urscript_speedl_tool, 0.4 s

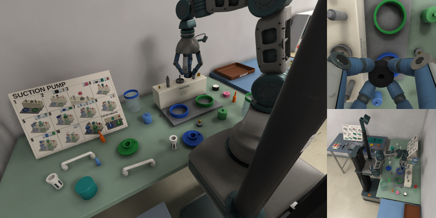R 94 309 719, 1 100 -2, -32 -1 -95, 35, tips 0 -28 157, 27 0 157, 0 26 157, -27 0 157. Base. Camera 534, -5 59 81, 100 9 0

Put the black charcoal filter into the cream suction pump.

speedl(in_tool([-0.140, -0.168, 0.004, -0.01, 0.00, -0.02]), a=5)
rq_move(222)
set_thumb([0.000, 0.000, 0.000])
set_index([0.000, 0.000, 0.000])
set_middle([0.000, 0.000, 0.000])
set_ring([0.000, 0.000, 0.000])
set_base([0.000, 0.000, 0.000])
